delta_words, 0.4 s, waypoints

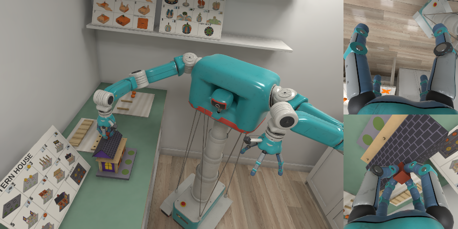R -256 736 823, 0 100 -1, -100 0 6, 16, tips 0 -14 123, 17 0 123, 0 16 123, -13 0 123. L 390 570 549, 0 100 0, -76 0 65, 126, tips 0 73 123, 73 0 123, 0 -73 123, -73 0 123. Base. Camera 934, 6 58 82, 100 -10 0

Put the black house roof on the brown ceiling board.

R right 22 down 15 away 1 tipaway 0 close 15t499516490i476501486m496477486r519501489 L right 0 tipaway 0 B500500500
